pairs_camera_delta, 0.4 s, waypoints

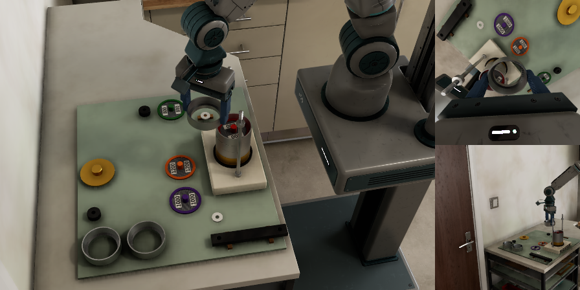R -26 -72 1187, -1 65 76, -90 -34 27, 78. Base. Camera 1059, 0 -65 -76

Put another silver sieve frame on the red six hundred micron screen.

position x=+60 y=-4 z=+19 rotation rx=+0.0 ry=+0.3 rz=-0.1 grip=-10 | base forward=+0 left=+0 turn_left=+0.0
